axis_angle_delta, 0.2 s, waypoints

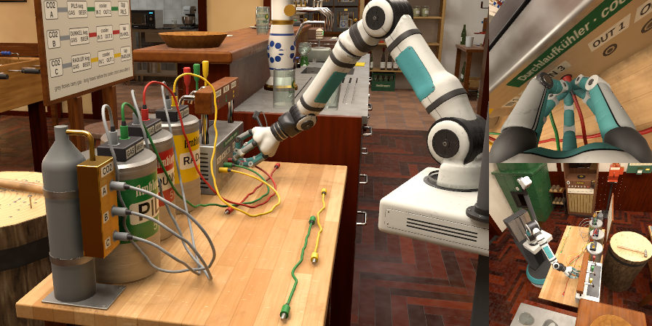R 739 -47 75, 75 32 -58, -53 -23 -81, 6, tips 0 -9 140, 11 -3 144, 10 7 144, -9 8 144, -11 -3 144. Base. Camera -281 1355 547, 56 -79 -27, -82 -58 0

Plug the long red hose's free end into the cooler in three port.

position: 0.8 0.4 0.3; rotation: -0.46 0.89 -0.05 2.1; gripper: 0.5; thumb: 0.0 0.9 -0.6; index: -2.6 0.9 -2.0; middle: -1.9 -2.0 -2.0; ring: 1.9 -2.0 -2.0; little: 2.7 0.7 -2.0
base: 0.0 0.0 0.0
